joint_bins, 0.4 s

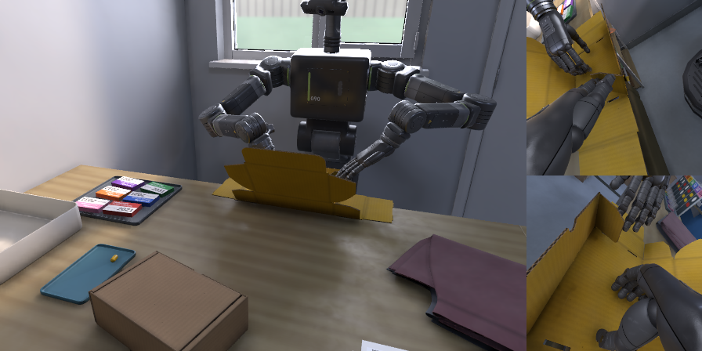R joints 65 29 -59 86 83 -71 -36, 513 -56 817, 0 -1 -100, 14 99 -1, 58, tips 15 12 124, 21 88 125, 4 83 124, -12 86 122, -28 88 109. L joints 76 54 -72 104 96 -71 -34, 453 190 856, -3 14 -99, -18 97 14, 28, tips 56 -104 74, 26 -142 98, 4 -152 103, -18 -145 97, -40 -123 85. Torso joints 230. Base. Camera 1518 174 1321, -88 -26 -40, -28 96 0

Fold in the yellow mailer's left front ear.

128 128 128 128 128 128 128 161 128 128 128 128 128 128 128 128 128 128 128 128 128 128 128 134 124 121 131 124 124 134 79 128 128 128 128 127 127 128 128 128 128 128 128 128 128 128 128 128 128 128
